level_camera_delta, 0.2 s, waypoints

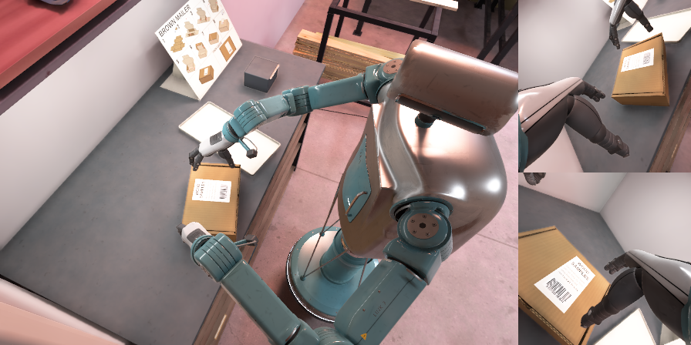R -97 816 565, -2 100 -1, -100 -2 -9, 96, tips 15 -10 124, 21 104 125, 4 106 126. L -105 784 288, -1 100 -1, 67 0 -74, 96, tips 15 12 123, 21 -102 125, 4 -106 125. Base. Camera 957, 4 83 55, 100 -5 0

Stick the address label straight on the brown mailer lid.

R502484548500491499500t500498500i500502500m500501500 L499501500500500500500t500500500i500497499m500500500 B500500500
